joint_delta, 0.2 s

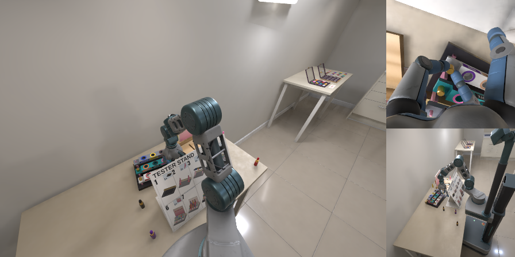R joints 28 -42 21 119 0 41 -59, 536 4 64, 0 1 -100, 30 96 0, 10, tips 0 -15 156, 97 0 156, 0 14 157, -98 0 155. Torso joints 575. Base. Camera 17 126 759, 70 -33 -63, -43 -90 0

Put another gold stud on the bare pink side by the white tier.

R500500498500500502500499t500499500i500500500m500502500r500500500 B500500500
